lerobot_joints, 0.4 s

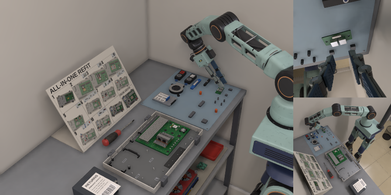R joints 22 77 -17 51 -6 87 -34, 423 -339 56, -64 -5 -77, 8 -100 -1, 31. Torso joints 443. Base. Camera -136 1072 1077, 47 -65 -60, -83 -56 -3
{"j1.pos": 22.4, "j2.pos": 76.6, "j3.pos": -16.9, "j4.pos": 50.9, "j5.pos": -5.6, "j6.pos": 86.9, "j7.pos": -34.1, "grip.pos": 23, "t1.pos": 442.5, "forward.pos": 0.0, "left.pos": 0.0, "turn_left.pos": 0.0}

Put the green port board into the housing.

{"j1.pos": 22.4, "j2.pos": 78.0, "j3.pos": -16.9, "j4.pos": 50.0, "j5.pos": -5.6, "j6.pos": 86.3, "j7.pos": -33.4, "grip.pos": 33, "t1.pos": 442.4, "forward.pos": 0.0, "left.pos": 0.0, "turn_left.pos": 0.0}
